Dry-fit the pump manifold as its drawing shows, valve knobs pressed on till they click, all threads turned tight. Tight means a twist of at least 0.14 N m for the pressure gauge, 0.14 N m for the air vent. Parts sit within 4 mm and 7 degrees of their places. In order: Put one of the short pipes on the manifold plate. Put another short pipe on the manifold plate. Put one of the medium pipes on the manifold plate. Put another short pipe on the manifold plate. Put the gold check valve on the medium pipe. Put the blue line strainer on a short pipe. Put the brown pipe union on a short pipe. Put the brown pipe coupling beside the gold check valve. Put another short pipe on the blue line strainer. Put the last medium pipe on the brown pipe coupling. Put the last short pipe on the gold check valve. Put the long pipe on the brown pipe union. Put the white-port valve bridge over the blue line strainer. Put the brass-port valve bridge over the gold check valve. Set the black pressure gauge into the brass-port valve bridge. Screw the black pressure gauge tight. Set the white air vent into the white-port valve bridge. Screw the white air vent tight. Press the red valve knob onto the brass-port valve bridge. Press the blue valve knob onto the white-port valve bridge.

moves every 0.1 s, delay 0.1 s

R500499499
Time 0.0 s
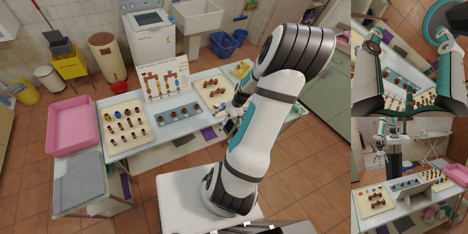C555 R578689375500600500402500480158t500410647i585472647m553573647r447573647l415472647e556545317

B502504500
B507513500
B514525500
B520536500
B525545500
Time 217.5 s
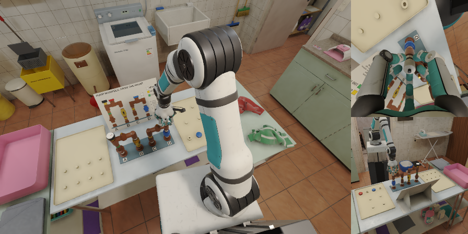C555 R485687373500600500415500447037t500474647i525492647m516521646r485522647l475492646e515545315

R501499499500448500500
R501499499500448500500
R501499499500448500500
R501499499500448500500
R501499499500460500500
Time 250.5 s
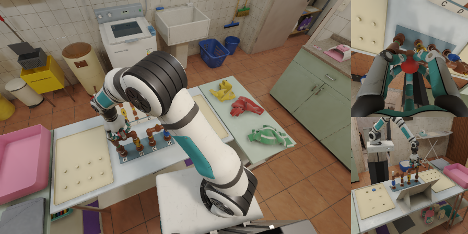C555 R426681349500600500597500475039t500474646i527491647m517523647r483522647l474492646e490552305

Rt500500499i500500499m500500499r500500499l500500499
R502496500i501500500r500500499
R502486500t500495500i504499500m502503500r498504500l496498500
R506477500t500490500i509497500m505508500r495508500l491496500
R520474503500498500500t500486500i510497500m508512499r493511500l489496500
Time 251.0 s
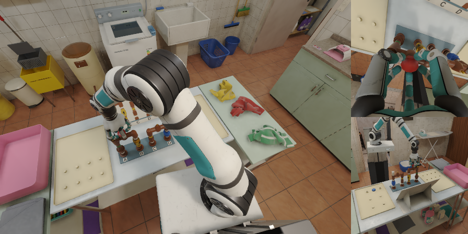C555 R426677349500600500597500475045t500471646i529491646m518525646r482525646l471491646e491551304

R535476508500496500500t500491500i507498500m505507500r496506500l493497500
R546483511500494500500t500497500m502502500
R551491512500493500500
R553497513500493500500
R554499513500493499500
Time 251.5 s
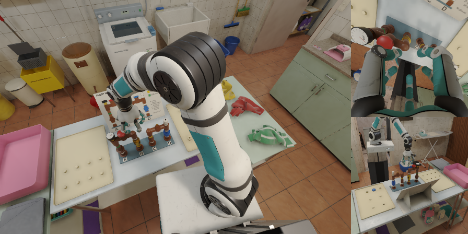C555 R450669356499600500599501486063t500460646i538488646m524532646r477532646l463488646e507541301

R554500513500493499500
R554501513500493499500
R554503512500493499500
R554504512501493500500
R553507513501493500500
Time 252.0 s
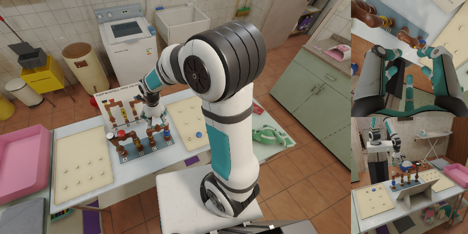C555 R479670363499600500600501499063t500460646i538488646m524532646r477532646l463487646e519537301

R553511513500493499500
R551516512500493499500
R549520512501493499500
R547525511501493499500
R545530510500493499500
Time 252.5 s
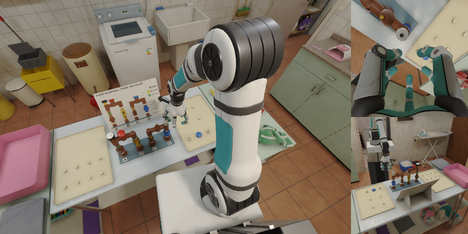C555 R505680370500600500599500513063t500460646i538488646m524532646r477532646l463487646e526539308

R541535509500493500500
R538538509501493500500
R535541508501493499500
R531543507501493499500
R529545507501493500500
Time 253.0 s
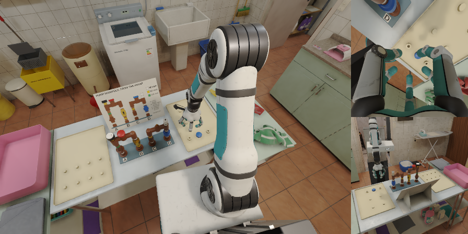C555 R525702375500600500597500526063t500461646i538488646m524532646r477532646l463487646e531550326

R529545507500493500500
R528545506500493500500
R526545506501493499500
R522541505
R517534503
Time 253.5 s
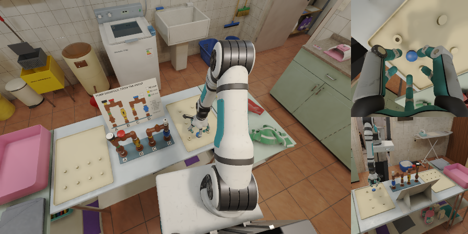C555 R539727378500600500593500537063t500461646i538488646m524532646r477532646l463487646e538568343

R510524501501500500500
R503515500
R500507500
R500502499500500500500
hold
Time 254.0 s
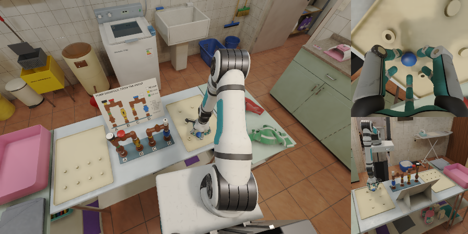C555 R541735379500600500593500537063t500461646i538488646m524532646r477532646l463487646e540575348

hold
R500506498t500501500i499500500r501499500
R500513498t500504500i496501500m498497500r502497500l503502500
R500515499
R500511500t500504500i496501500m497497500r502497500l503501500
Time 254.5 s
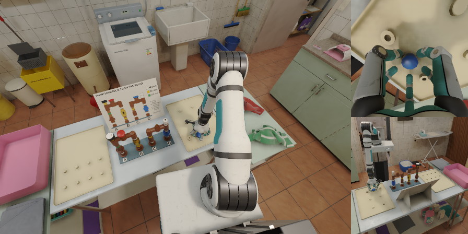C555 R541738378500600500593500537059t500463646i536488646m523531646r478531646l464488646e540577349

R500506498t500504500i496501500m497497500r502497500l504501500
Rt500504500i496501500r502497500
R501499499t500504500i496501500m498497500r502497500l503501500
Rt500504500i496501500m498497500r502497500l503501500
Rt500504500i496501500m498497500r502497500l503501500
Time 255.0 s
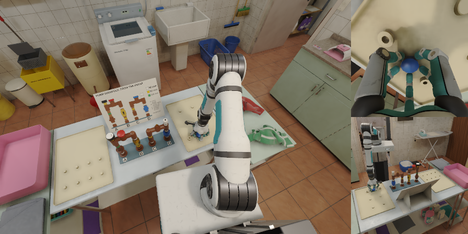C555 R541741378500600500593500537048t500469646i530490646m519527646r481526646l469490646e540580350

Rt500504500i496501500m498497500r502497500l503501500
Rt500504500i496501500m498497500r502497500l503501500
Rt500502500i496502500m498497500r503497500l504501500
R500498499t500499500i499501500m501501500r500501500
R499490499i501500500r500501500l504501501
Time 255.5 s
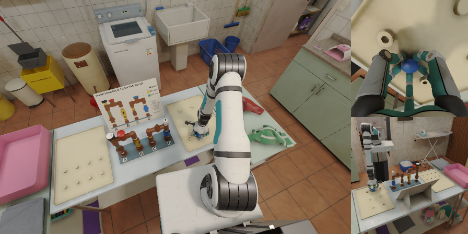C555 R541741378500600500593500537041t500473647i526491647m517524647r483524647l473491646e540580350

R498480499
R491469497t500504499i494502498m497495498r503495498l504501498
R483462496t500513494i481506491m489485492r511484491l516505491
R476458495t500521489i471509483m482476484r517476484l526509483
R473457494t500522488i469510480m482474482r519475482l529510481
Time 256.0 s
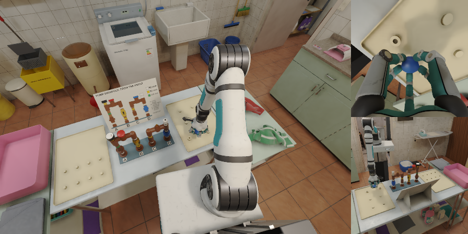C555 R536726377500600500593500537038t500474646i525492646m516523645r484522645l477492646e537569344

R471458494r518476483l527510483
R470458494l526510483
R469459494
R469459494
R469459494
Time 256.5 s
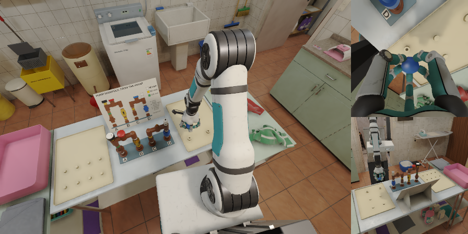C555 R519704375500600501593499537037t500475645i525493646m516523645r484521645l478492645e528552329

R469459494
R468460494
R467461494
R465463493
R463466493i469508480m484474482l525511483
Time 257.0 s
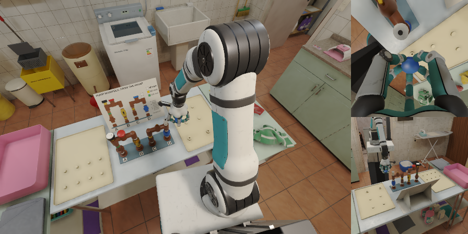C555 R499680371501600501593499537037t500475645i525493646m516523645r484521645l478492645e523540309

R461473493
R459482492
R461493492
R467501493
R477508496
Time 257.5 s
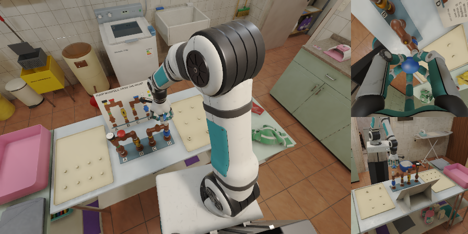C555 R478673368501600500593499537037t500475645i525492646m516523645r485522645l478492645e517539305

R487512497m485473483l525511484
R495512498
R500509498
R501504499
hold
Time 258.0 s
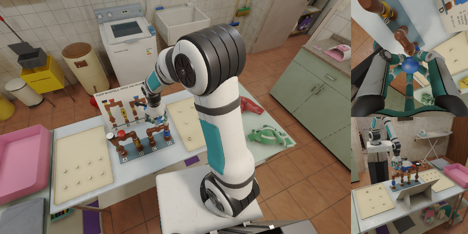C555 R474678367500600500593500537037t500475645i525492646m516523645r485522645l478492645e513542308

hold
R502499499
hold
hold
R497508499
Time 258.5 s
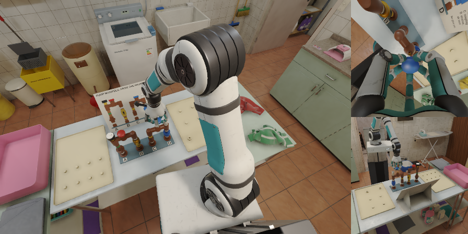C555 R474678367500600500593500537037t500475645i525492646m516523645r485522645l478492645e513542308

R493516499
R494515500
R498510500
R501508499
R502509498i468509479m484473482l524511485
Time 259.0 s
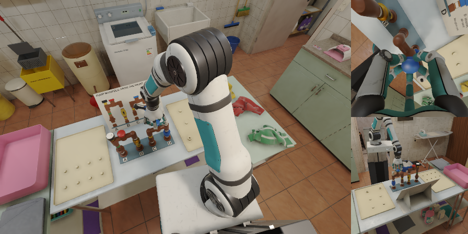C555 R471685367500600500593500537037t500475645i525492646m516523645r485522645l478492645e509545312

R502509499
R501509500
R501509499
R501508499
R502508499
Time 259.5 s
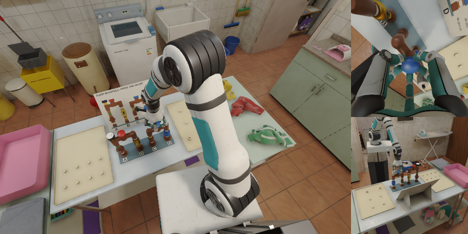C555 R471689368500600500593500537037t500475645i524492646m516523645r485522645l478493645e508547315

Ri470510481m482475483l526509483
hold
hold
R502504498
R502500498
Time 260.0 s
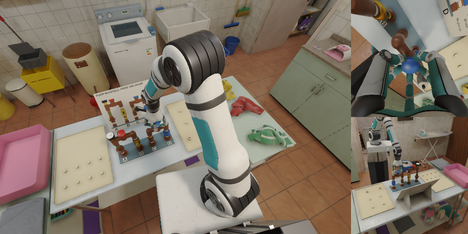C555 R471689368500600501593500537037t500475645i525493646m516523645r485522645l478492645e507548315

R501497499
R501495499
R502494499
hold
hold
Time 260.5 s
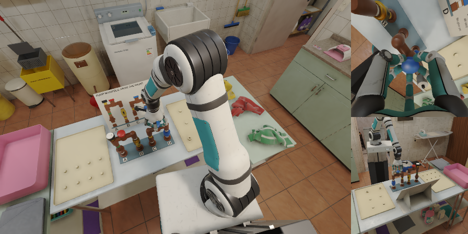C555 R471688367500600500593500537037t500475645i525493646m516523645r485521645l478492645e509546314

R501498499
hold
hold
R501499499
R501502499
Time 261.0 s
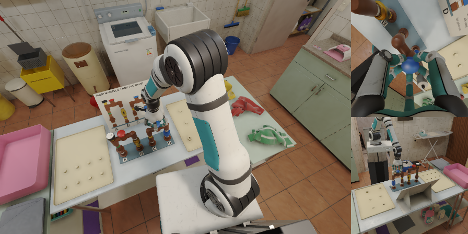C555 R471688367500600500593500537037t500475645i525493646m516523645r485521645l478492645e509546314

R501506499
hold
hold
hold
Rt500515492i476507487m487480488r514481488l520508488
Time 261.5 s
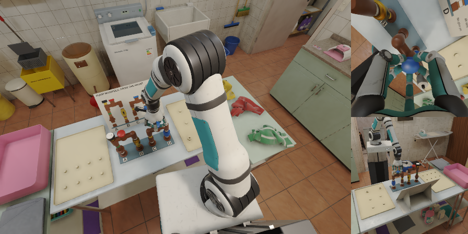C555 R471689367500600500593500537037t500475645i525493646m515523645r485522645l478492645e508547315

Rt500505498i491502497m495493497r505493497l507503497
R502500499t500499500i500500501m500500501r500500501l500500501
R502499499i501500500m500501500r500501500l499500500
Rm500500499
R501497499t500500499i500500499m500500499r500500499l500500499
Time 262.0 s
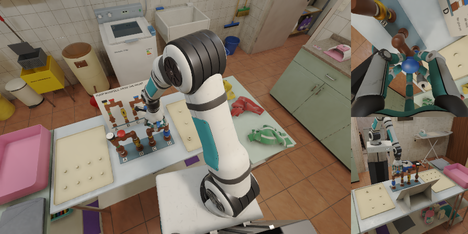C555 R471689367500600500593500537041t500473646i527492647m517525646r483523646l476491646e508547314

R501487498t500498499i502499499m501502499r499502499l498499499
R503475498t500492500i507497499m504505500r496506500l492497500
R507464498t500487501i512495499m508509500r492510500l486496500
R513460498t500487501i513495500m508510501r492511501l485496501
R524466497t500488501i512496501m508510501r492510501l487496501
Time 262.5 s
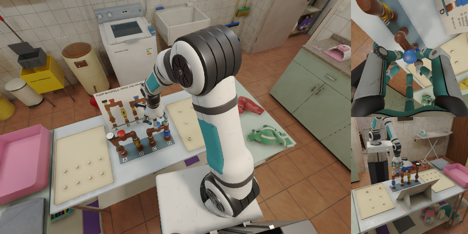C555 R473677367500600501593500537060t500463646i535489646m522531646r478531646l466488646e512542309

R535476496t500491501i508497501r495507501l491497501
R545487496m503503500
R550496495r499501500
R550501494l499500500
R546502495
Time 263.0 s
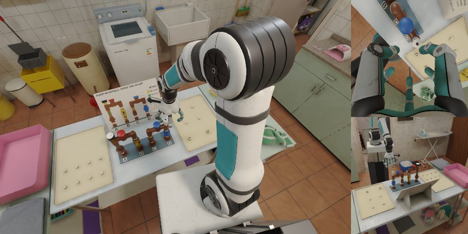C555 R494669365500600500593500537080t500452647i545485647m528539646r472539647l455485647e524535299

R536501496
R524501497
R513500498
hold
hold
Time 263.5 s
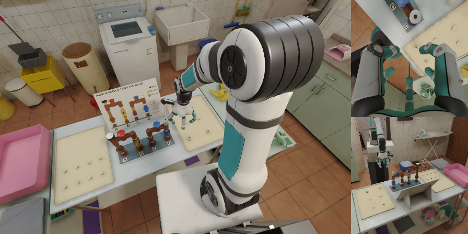C555 R508670363500600500593500537080t500452647i545485647m528539646r472538646l455485647e530534296

hold
hold
hold
hold
hold
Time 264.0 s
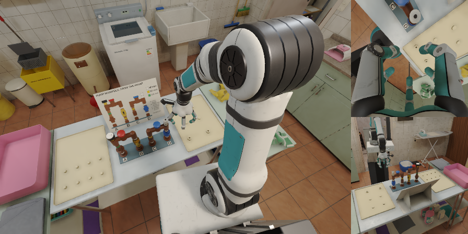C555 R508670363500600500593500537080t500452647i545485647m528539646r472538646l455485647e530534296

hold
hold
hold
hold
hold
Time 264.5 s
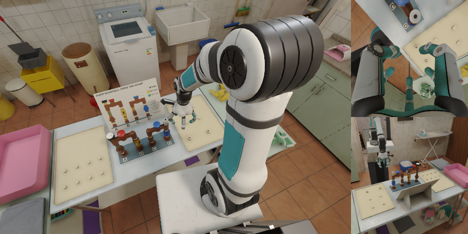C555 R508670364500600500593500537080t500452647i545485647m528539646r472538646l455485647e530534296

hold
hold
hold
